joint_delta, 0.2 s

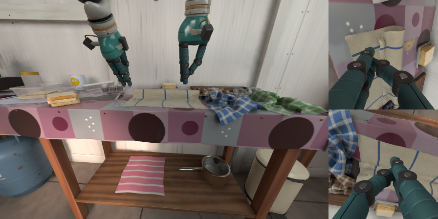R joints 129 48 -87 95 90 -79 -31, 572 -39 920, 29 -1 -96, -27 96 -9, 0, tips 0 17 141, 12 19 157, -12 21 158. L joints 124 75 -93 120 -119 66 77, 593 187 913, 63 0 -78, 78 -9 62, 0, tips 0 -17 141, 12 -22 158, -12 -19 157. Torso joints 374. Base. Head 6 20. Camera 187 9 937, 93 9 -35, 10 -100 0

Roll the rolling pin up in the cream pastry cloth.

R498491499481484507404500t500519483i500494499m500497500 L495487504485485496508500t500484485i500504500m500507499 B500500500 E501500
